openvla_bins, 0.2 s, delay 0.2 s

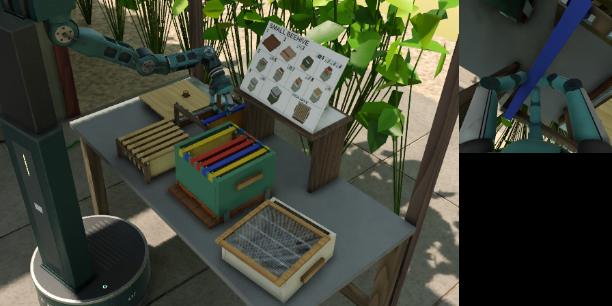R -20 -174 2208, 12 88 46, -61 -30 73, 18, tips 0 -26 152, 11 6 149, -11 7 149. Base. Camera 1360, 1 -80 -61

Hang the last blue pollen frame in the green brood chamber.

127 112 117 127 128 127 4 128 128 128 128 128 128 128 128 128 128 128 128
